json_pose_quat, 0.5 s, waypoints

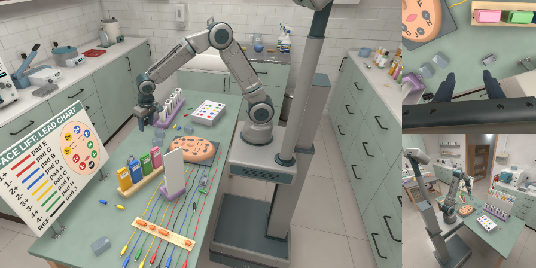R 567 180 209, 17 -6 -98, 31 95 -1, 49. Base. Camera 61 1022 831, 22 -78 -58, -96 -27 -1
{"arm": {"position": [0.567, 0.180, 0.209], "rotation": [0.088, 0.154, 0.984, -0.017], "gripper": 0.049}, "base": [0.000, 0.000, 0.000]}

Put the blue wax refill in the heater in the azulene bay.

{"arm": {"position": [0.553, 0.354, 0.180], "rotation": [0.088, 0.207, 0.974, -0.017]}}
